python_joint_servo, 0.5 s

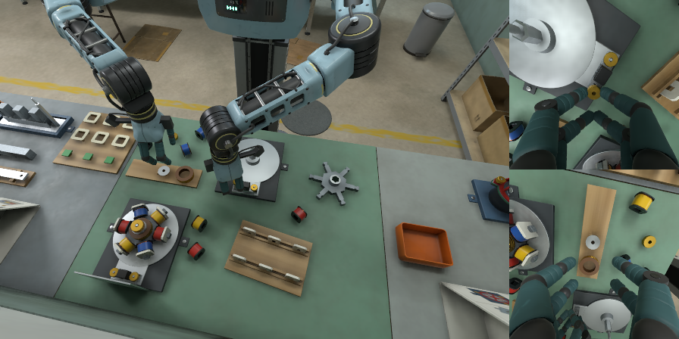R joints 93 39 -100 94 91 -81 -136, 501 -160 115, 0 0 -100, -98 -18 0, 48, tips 19 -32 131, 19 32 131, -19 32 131, -19 -32 131. L joints 89 9 -107 66 97 -74 -95, 533 23 59, -1 0 -100, 87 49 -1, 14, tips 19 15 131, 19 -15 131, -19 -6 128, -19 6 128. Torso joints 686. Base. Camera 839 146 647, -52 -9 -85, -19 98 0
right.servo_j([1.624, 0.689, -1.749, 1.649, 1.595, -1.419, -2.368])
right.gripper.move(0.048)
right.move_thumb(0.019, -0.032, 0.131)
right.move_index(0.019, 0.032, 0.131)
right.move_middle(-0.019, 0.032, 0.131)
right.move_ring(-0.019, -0.032, 0.131)
left.servo_j([1.551, 0.155, -1.863, 1.143, 1.689, -1.297, -1.662])
left.gripper.move(0.014)
left.move_thumb(0.019, 0.015, 0.131)
left.move_index(0.019, -0.015, 0.131)
left.move_middle(-0.019, -0.006, 0.128)
left.move_ring(-0.019, 0.006, 0.128)
torso.move(0.686)
base.move(0.000, 0.000, 0.000)

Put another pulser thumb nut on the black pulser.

right.gripper.move(0.049)
right.move_index(0.019, 0.033, 0.131)
left.servo_j([1.534, 0.150, -1.867, 1.130, 1.679, -1.285, -1.667])
left.gripper.move(0.000)
left.move_thumb(0.019, 0.006, 0.128)
left.move_index(0.019, 0.000, 0.125)
left.move_middle(-0.019, -0.001, 0.126)
left.move_ring(-0.019, 0.000, 0.126)
